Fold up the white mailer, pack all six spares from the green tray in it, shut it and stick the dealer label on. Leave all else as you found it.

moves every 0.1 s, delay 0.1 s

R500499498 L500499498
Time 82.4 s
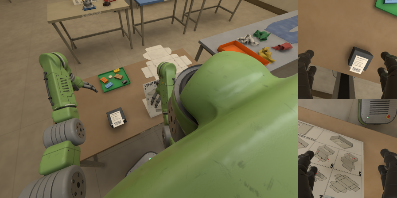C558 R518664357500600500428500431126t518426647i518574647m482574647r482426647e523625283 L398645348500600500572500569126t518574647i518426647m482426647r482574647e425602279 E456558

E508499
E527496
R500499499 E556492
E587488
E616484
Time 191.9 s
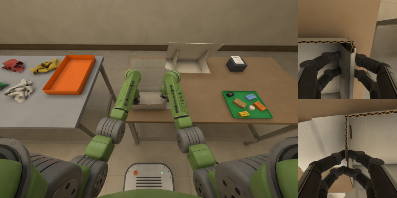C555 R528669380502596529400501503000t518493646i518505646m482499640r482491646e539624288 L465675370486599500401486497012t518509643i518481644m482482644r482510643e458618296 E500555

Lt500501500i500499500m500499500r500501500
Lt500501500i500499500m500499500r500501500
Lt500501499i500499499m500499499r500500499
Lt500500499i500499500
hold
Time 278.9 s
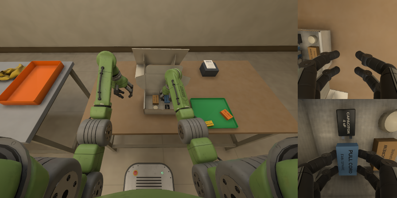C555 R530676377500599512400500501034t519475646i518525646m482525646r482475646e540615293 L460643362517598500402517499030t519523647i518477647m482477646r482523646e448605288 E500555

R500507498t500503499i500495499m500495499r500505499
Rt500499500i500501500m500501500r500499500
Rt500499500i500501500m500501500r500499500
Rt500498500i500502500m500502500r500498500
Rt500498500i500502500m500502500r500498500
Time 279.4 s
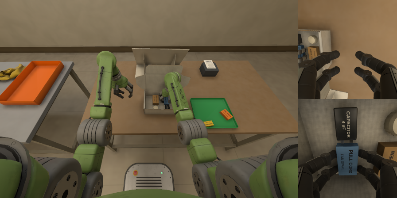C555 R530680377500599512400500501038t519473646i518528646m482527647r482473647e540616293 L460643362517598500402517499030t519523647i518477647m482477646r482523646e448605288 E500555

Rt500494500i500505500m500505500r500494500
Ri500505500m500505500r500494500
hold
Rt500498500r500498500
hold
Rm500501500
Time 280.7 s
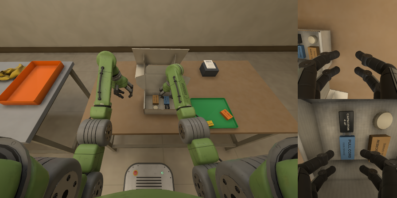C555 R530663377500599513400500501050t519467646i518533646m482533647r482467647e540611293 L460643362517598500402517499030t519523647i518477647m482477646r482523646e448605288 E500555

R530474489499511500500t500486500i500514500m500514500r500486500
R543486485499515500500t500486500i500514500m500514500r500486500
R551495482499518500500i500510500m500510500
R554499481500519500500
R553500481500520500500
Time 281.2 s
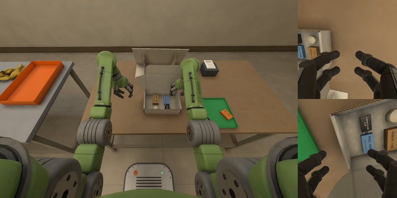C555 R550654370503599512403500526082t519451646i518549647m482549647r482452647e546607288 L460643362517598500402517499030t519523647i518477647m482477646r482523646e448605288 E500555

R552499481499520499500r500499500
R552499482499519499500
R552500482500519499500
R552499481500519499500
R552500481500519500500
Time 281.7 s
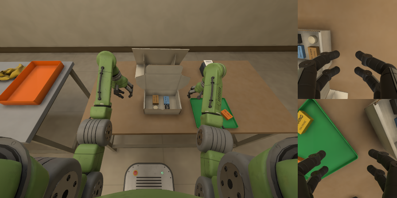C555 R579654361507599510419500559083t519450646i518550647m482550647r482451647e554607282 L460643362517598500402517499030t519523647i518477647m482477646r482523646e448605288 E500555

R552501482500518500500
R552503482500517499500
R552506482499515499500
R551508482500512499500
R550510482500511499500
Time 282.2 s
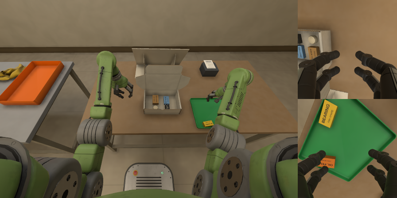C555 R608656352509599507441500581083t519450646i518550647m482550647r482451647e563607281 L460643362517598500402517499030t519523647i518477647m482477646r482523646e448605288 E500555

R550512482500511499500
R547511483500510499500
R529506489500506499500
hold
hold
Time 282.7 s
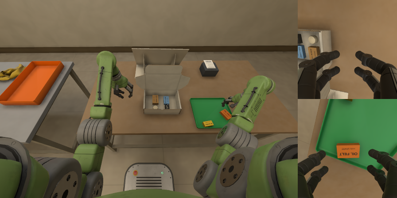C555 R629661344510599505455500589083t519450646i518550647m482550647r482451647e573607282 L460643362517598500402517499030t519523647i518477647m482477646r482523646e447605288 E500555

hold
hold
hold
R498499500
hold
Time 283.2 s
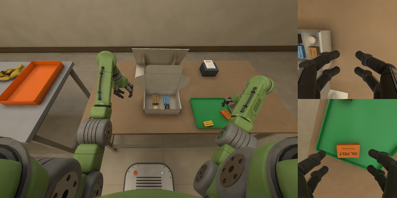C555 R629661344511599505455500589083t519450646i518550647m482550647r482451647e574607282 L460643362517598500402517499030t519523647i518477647m482477646r482523646e448605288 E500555

hold
hold
R500515500t500503500i500497500m500497500r500502500
R500530501t500508500i500490500m500490500r500510500
R500533501500501499500t500503500i500497500m500497500r500503500
R500528500t500499500i500501500m500501500r500499500
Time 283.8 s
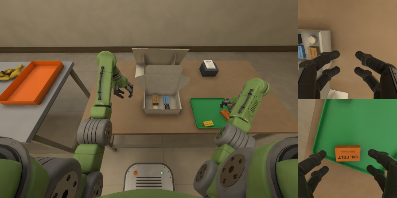C555 R629668345511599505455500589078t519453646i518547647m482547647r482453647e574610282 L460643362517598500402517499030t519523647i518477647m482477646r482523646e448605288 E500555

R499523499501500500500
R499519498
R499511499
R499503499
hold
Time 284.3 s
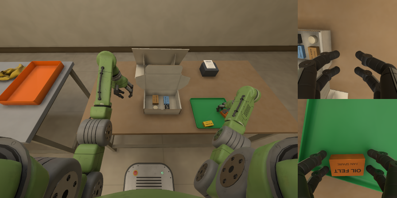C555 R629680345511599505455500589079t519452646i518548647m482548647r482452647e573614282 L460643362517598500402517499030t519523647i518477647m482477646r482523646e448605288 E500555

Rt500503500i500497500m500498500r500502500
Rt500505500i500495500m500495500r500504500
hold
Rt500504500i500495500m500495500r500505500
Rt500505500i500495500m500495500r500505500
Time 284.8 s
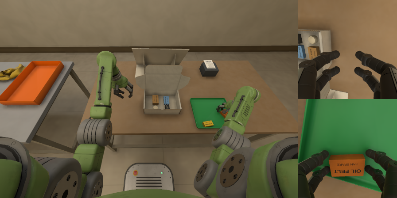C555 R629680345511599505455500589071t519457646i518543647m482544647r482455647e573614282 L460643362517598500402517499030t519523647i518477647m482477646r482523646e448605288 E500555

Ri500495500m500495500r500505500
Rt500505500i500495500m500495500r500505500
Rt500505500i500495500m500501500r500499500
Rt500505500i500495500m500501500r500499500
Rt500505500i500495500
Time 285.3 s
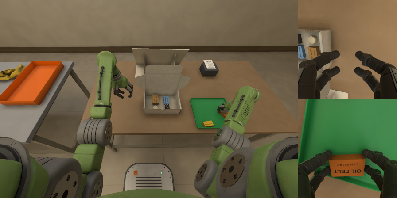C555 R629680345511599505455500589059t519463646i518537647m482541647r482458647e573614282 L460643362517598500402517499030t519523647i518477647m482477646r482523646e448605288 E500555

Rt500505500i500495500
Rt500505500i500495500
Rt500504500i500495500
Rt500504500i500495500
Rt500504500i500495500
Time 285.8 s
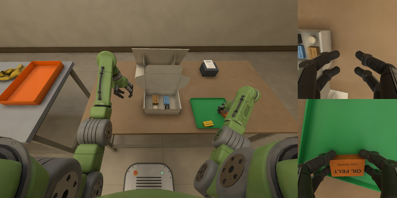C555 R629680345511599505455500589044t519470646i518531647m482542647r482457647e573614282 L460643362517598500402517499030t519523647i518477647m482477646r482523646e448605288 E500555

Rt500504500i500495500
Rt500504500i500495500
Rt500504500i500495500
Rt500504500i500495500
Rt500504500i500495500
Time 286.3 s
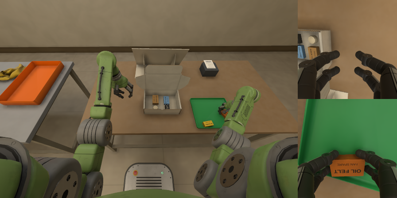C555 R629680345511599505455500589030t519477646i518523647m482542647r482457647e573614282 L460643362517598500402517499030t519523647i518477647m482477646r482523646e448605288 E500555

Rt500504500i500495500
Rt500504500i500495500
Rt500504500i500495500
Rt500504500i500495500
Rt500504501i500495500
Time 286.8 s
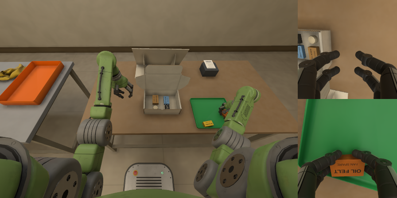C555 R629680345511599505455500589017t519483646i518516647m482542647r482457647e573614282 L460643362517598500402517499030t519523647i518477647m482477646r482523646e448605288 E500555

Rt500504501i500495500
Rt500505500i500495500
Rt500506500i500495500
Rt500506500i500494500
Rt500505500i500494500
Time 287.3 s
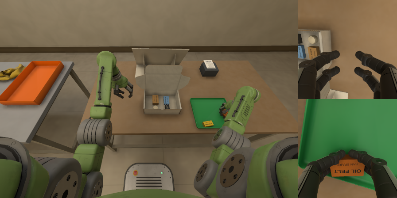C555 R629680345511599505455500589003t519490647i518509647m482542647r482457647e573614282 L460643362517598500402517499030t519523647i518477647m482477646r482523646e448605288 E500555

Rt500501499i500498499m500498500r500502500
Rt500505497i500492496m500490499r500510499
Rt500510495i500486492m500482498r500518498
Rt500513493i500482490m500478496r500522496
Rt500512494
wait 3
R500500499
Rt500505498i500492496m500490499r500510499
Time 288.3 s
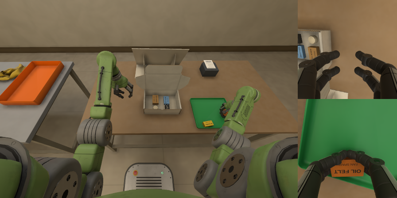C555 R629680345511599505455500589000t519495645i518505646m482540647r482460646e573614282 L460643362517598500402517499030t519523647i518477647m482477646r482523646e448605288 E500555

Rt500499500i500499499m500497500r500503500
hold
Ri500499499
hold
Ri500498499
hold
R500500499t500506497i500491496m500488499r500512499
Rt500502499i500497499m500495500r500504500
R500500498t500503498i500495498m500492499r500507499
Rt500508496i500488494m500484498r500515498
Rt500512494i500483491m500478496r500521496
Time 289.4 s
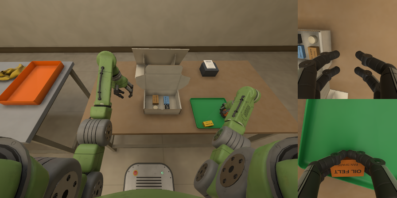C555 R630680345511599506455500589000t519493645i518506645m482541647r482459646e574615282 L460643362517598500402517499030t519523647i518477647m482477646r482523646e448605288 E500555

Rt500512495r500521497
R499491499r500520497
R499476499500499500500
R499461499500497500500
R499451499500495500500
R493449501500492500500t500504498i500493497m500490499r500510499
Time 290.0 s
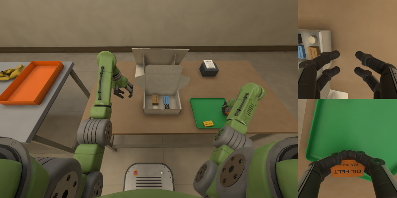C555 R629671345511599506453500588000t519494645i518505645m482540646r482460646e573611281 L460643362517598500402517499030t519523647i518477647m482477646r482523646e447605288 E500555

R482453504500490500500t500499500i500499500m500497500r500503500
R468466507499488501500
R455481510499486501500i500499500m500496500
R447493512499485500500i500499499e479504497
R445498512500485500500
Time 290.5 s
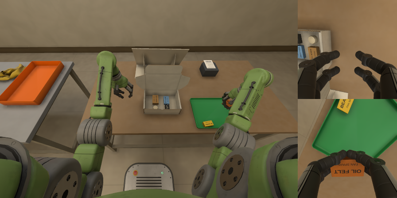C555 R617651348510599508437500578000t519492646i518506646m482541647r482459646e568604280 L460643362517599500402517499030t519523647i518477647m482477646r482523646e448605288 E500555

R445500512500486501500i500498499
R446499512500486501500t500506497i500491496m500488499r500512499
R446499512500486501500t500511495i500484492m500480497r500520497
R446500512499486501500t500509496i500487494m500483498r500517498
R446500512500486501500t500501500i500498500m500495500r500504500
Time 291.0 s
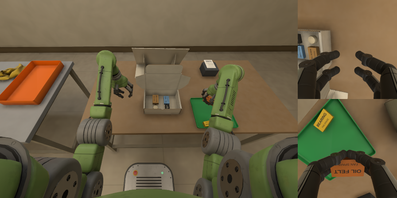C555 R588650355508599510419501558000t519493645i518505645m482540647r482459646e557606278 L460642362517598500402517499030t519523647i518477647m482477646r482523646e448604288 E500555

R446500512500485501500t500499500i500499500m500496500r500503500
R446499512500485501500i500500499
R447499512500486501500i500499499
R447500512500487501500
R447501512500487501500t500506498i500492497m500488499r500512499
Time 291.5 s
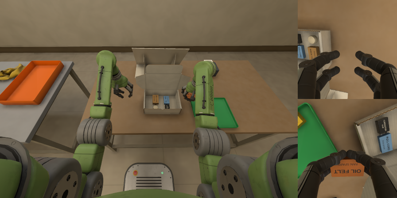C555 R559650362505599511406501534000t519492645i518506645m482541647r482458647e549605280 L460642362517598500402517499030t519523647i518477647m482477646r482523646e448604288 E500555

R447502512500488501500t500511495i500485493m500480497r500520497
R448502512501489500500t500512495i500484492m500479496r500521497
R449502512501490500500t500504498i500494497m500489499r500511499
R448503511500491501500t500499500i500501500m500497500r500503500
R449503511500491501500
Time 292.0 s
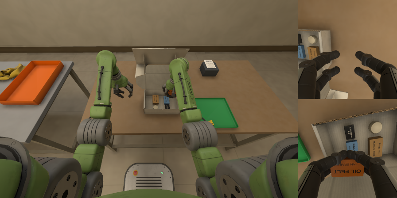C555 R530652369503599512401501513000t519494645i518505645m482539647r482459647e540604286 L460642362517598500402517499030t519523647i518477647m482477646r482523646e448604288 E500555

R449503512501491501500
R461502509501493501500
R482501503t500506497i500492496m500488498r500512498
Rt500511495i500485492m500480496r500520497
R501499498t500511495i500484492m500479496r500521497
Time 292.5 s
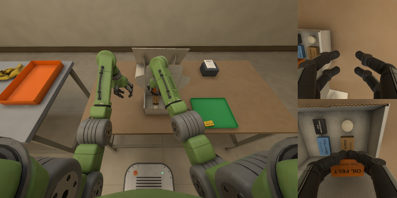C555 R509653374501599512400501501000t519492645i518506645m482541647r482459647e532602293 L461643362517598500402517499030t519523647i518477647m482477646r482523646e448604288 E500555

R501499499t500504499i500494498m500490499r500511499
Rt500499501i500501501m500497500r500504500
R501510500t500499500
R500527499
R501538499
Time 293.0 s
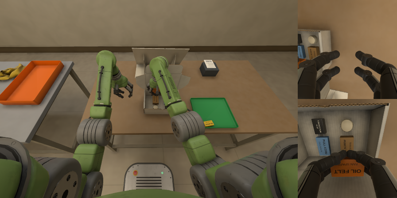C555 R509655374500599512400500501000t519492645i518506645m482541647r482459647e532603293 L460642362517598500402517499030t519523647i518477647m482477646r482523646e448604288 E500555

R501538499t500506498i500492496m500487499r500513499
R501530499t500511495i500485492m500479497r500521497
R500520499i500485492
R500511499t500503497i500492495m500482497r500517497
Rt500482502i500515502m500494499r500506499
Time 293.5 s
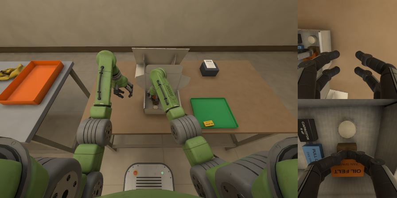C555 R509672374500599512400500501000t519494645i518505644m482540647r482460647e532610293 L460642362517598500402517499030t519523647i518477647m482477646r482523646e448604288 E500555

Rt500465503i500540504m500505500r500495500
Rt500461502i500546503m500509500r500492500
Rt500470500m500509500r500492500
Rt500486499
Ri500506499m500502500r500498500
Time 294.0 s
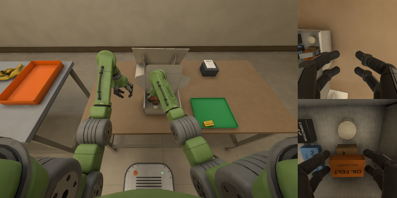C555 R509674374500599512400500501073t519455647i518544648m482547647r482453647e532611293 L460642362517598500402517499030t519523647i518477647m482477646r482523646e448604288 E500555

Ri500501500
hold
Ri500499500
Rt500501500
Ri500499500
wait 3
R501499498
hold
hold
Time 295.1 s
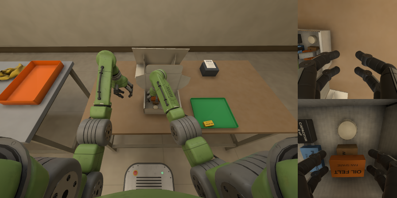C555 R509673374500599512400500501082t519451647i518549647m482549647r482451647e532611292 L460642362517598500402517499030t519523647i518477647m482477646r482523646e448604288 E500555

R501496499
R501480499
R501462499t500502500i500498500m500497500r500503500
R507455496t500505500i500496500m500495500r500505500
R516459491500499500500r500505500
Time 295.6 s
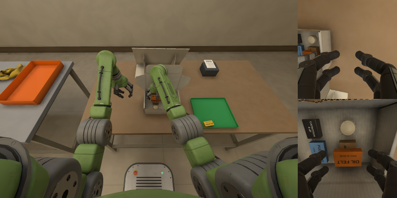C555 R510663374500599513400500501080t519452647i518549647m482548647r482452647e532608292 L460642362517598500402517499030t519523647i518477647m482477646r482523646e448604288 E500555

R530473484500497500500i500496500m500495500r500505500
R542489478499497500500i500496500
R548498475499497500500t500502500i500496500
R549499475499496500500m500497500r500503500
R549500475499496499500t500507499i500491499m500490499r500511499
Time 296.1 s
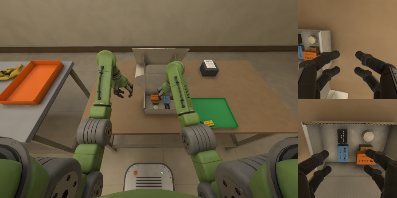C555 R529653364499599513400500496070t519457647i518543647m482542647r482458647e540606282 L460642362518598500402518499030t519523647i518477647m482477646r482523646e448604288 E500555

R548500475499496499500t500502500i500497500m500497500r500503500
R548500474499496499500i500501500m500502500r500498500
R549500474499497499500
R549501474499497500500t500499500i500503500
R549502474500496500500t500499500
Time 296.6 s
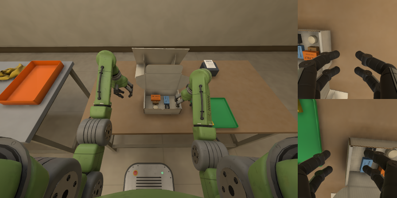C555 R555653351498599512401500489066t519459646i518541647m482541647r482459646e547609270 L460642362518598500402518499030t519523647i518477647m482477646r482523646e448604288 E500555

R547504475500497499500
R547506475499497499500
R547509475
R546512476500498499500
R546513476500498499500
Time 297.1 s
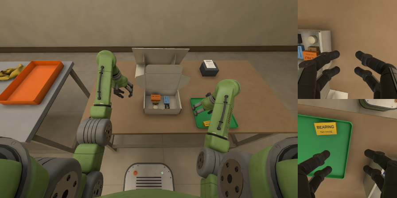C555 R580657338497599512401499483067t519459646i518542647m482541647r482459646e551612262 L460642362517598500402517499030t519523647i518477647m482477646r482523646e448604288 E500555

R543512477500498499500
R527507485
hold
hold
hold
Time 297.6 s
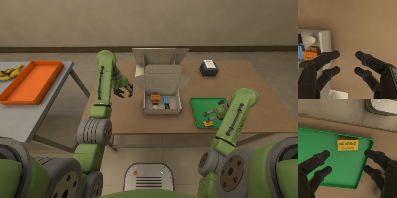C555 R595661331497599513402500481067t519459646i518542647m482541647r482459646e554615261 L460642362517598500402517499030t519523647i518477647m482477646r482523646e447604288 E500555

hold
hold
hold
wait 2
R499516500
R499531500500501500500
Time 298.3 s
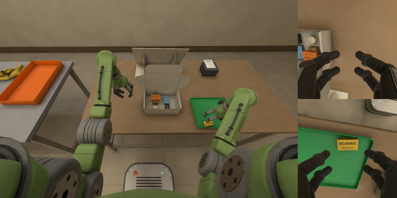C555 R595661331498599512402500481067t519459646i518542647m482541647r482459646e554615261 L460642362517598500402517499030t519523647i518477647m482477646r482523646e448604288 E500555

R499533499
R499527499
R499523499
R500519499
R500511499
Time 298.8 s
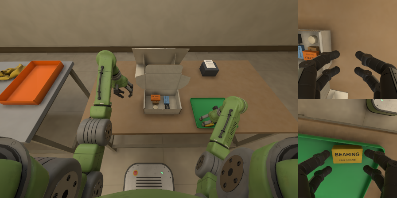C555 R594677331498599512402500482067t519459646i518542647m482541647r482458646e553621260 L460642362517598500402517499030t519523647i518477647m482477646r482523646e448604288 E500555

R499504499
hold
Rt500503500i500497500m500497500r500503500
Rt500505500i500495500m500495500r500505500
Rt500505500
Rt500505500i500495500m500495500r500505500
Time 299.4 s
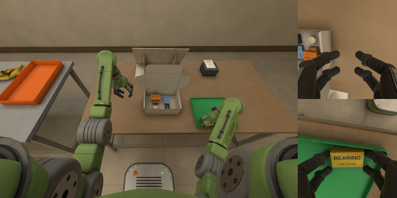C555 R594679331498599512402500482064t519461646i518541647m482540647r482460646e553622260 L460642362517598500402517499030t519523647i518477647m482477646r482523646e448604288 E500555

Rt500505500i500495500m500495500r500505500
Rt500501500i500495500m500495500r500505500
Rt500499500i500499500m500495500r500505500
Rm500495500r500505500
Rm500495500r500505500
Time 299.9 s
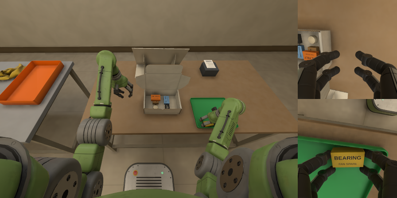C555 R594679331498599512402500482058t519464647i518538647m482533647r482467647e553622260 L460642362517598500402517499030t519523647i518477647m482477646r482523646e448604288 E500555

Rm500495500r500505500
Rm500495500r500505500
Rm500495500r500505500
Rm500495500r500505500
Rm500495500r500505500
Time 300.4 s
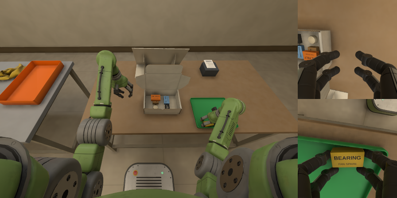C555 R594679331498599512402500482059t519463647i518538647m482526647r482474647e553622260 L460642362517598500402517499030t519523647i518477647m482477646r482523646e448604288 E500555

Rm500495500r500505500
Rm500495500r500505500
Rm500495500r500505500
Rm500495500r500505500
Rm500495500r500505500
